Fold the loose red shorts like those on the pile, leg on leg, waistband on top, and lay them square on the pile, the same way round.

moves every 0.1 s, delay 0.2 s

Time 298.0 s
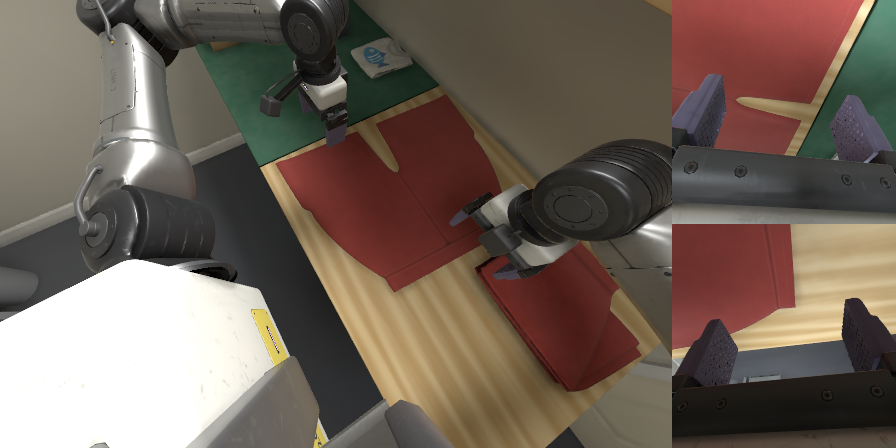C570 R565587275500600500551500414094e597553201 L497587340500600500448500586094e419554360 E559569

hold
E491496
E468487
E436473
E401459
E374448
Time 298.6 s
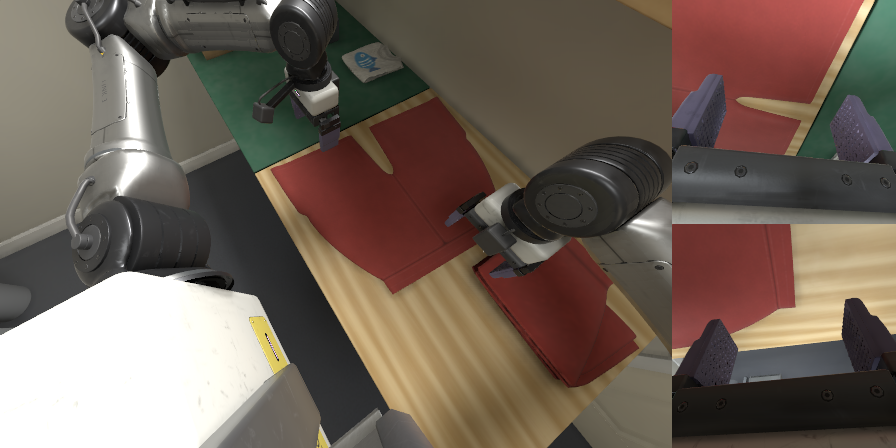C569 R564587277500600500554500416094e599553204 L494587339500600500445500584094e415554357 E556568

E358442
E357441
E370446
E395457
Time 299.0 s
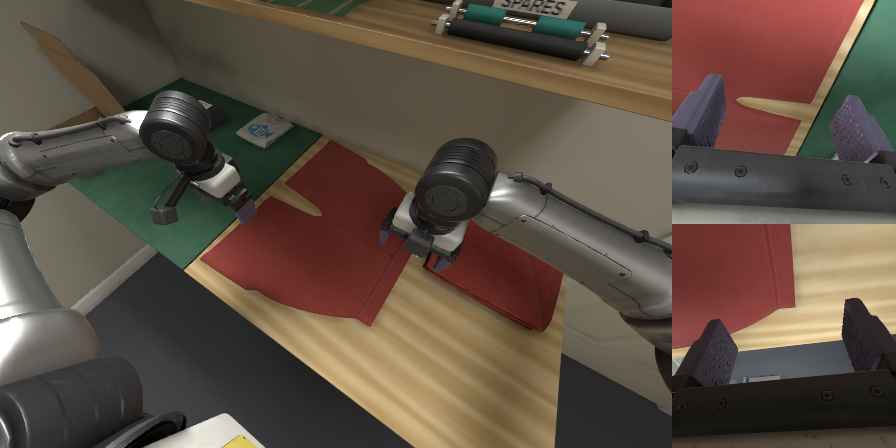C558 R535598298500600500586500448094e598564247 L445598323500600500414500552094e366565305 E526556

E431471
hold
hold
hold
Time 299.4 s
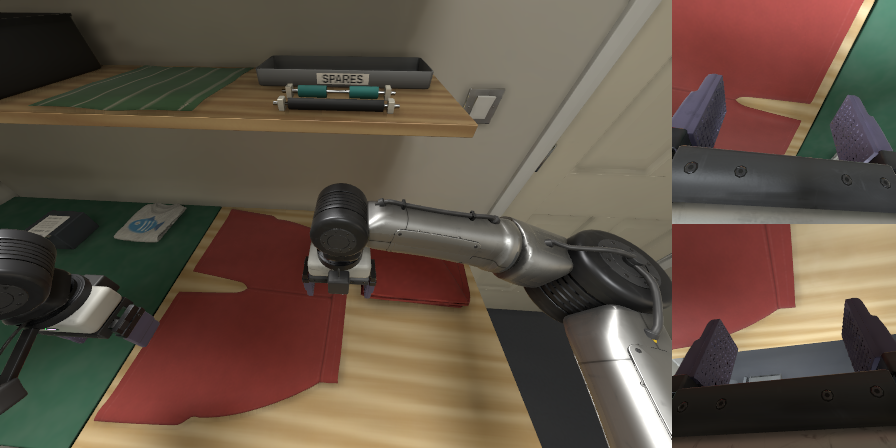C546 R502598302500600500600500495094e581564288 L411598282500600500400500505094e350565228 E502546

hold
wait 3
B500505493
B500516478
B500529459
